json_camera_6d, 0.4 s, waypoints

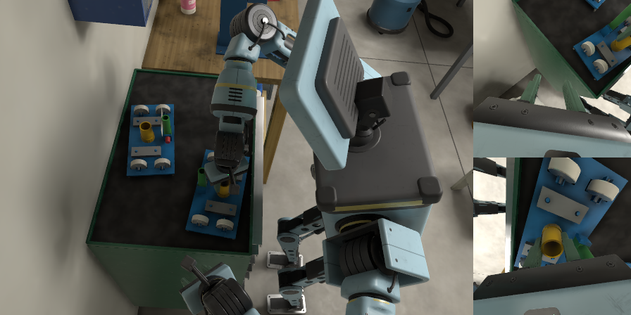R -36 81 1091, -9 53 84, -89 33 -30, 36. L -98 282 881, -39 5 92, 81 -45 37, 44. Base. Camera 1023, 7 -54 -84
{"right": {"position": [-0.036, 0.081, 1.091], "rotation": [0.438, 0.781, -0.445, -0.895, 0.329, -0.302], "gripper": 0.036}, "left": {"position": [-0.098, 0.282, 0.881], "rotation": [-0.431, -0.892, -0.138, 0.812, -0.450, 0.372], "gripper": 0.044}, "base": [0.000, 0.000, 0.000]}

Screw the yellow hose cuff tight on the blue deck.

{"right": {"position": [-0.036, 0.083, 1.095], "rotation": [0.425, 0.785, -0.450, -0.901, 0.319, -0.296], "gripper": 0.026}, "left": {"position": [-0.099, 0.282, 0.881], "rotation": [-0.432, -0.891, -0.138, 0.812, -0.450, 0.372], "gripper": 0.044}, "base": [0.000, 0.000, 0.000]}
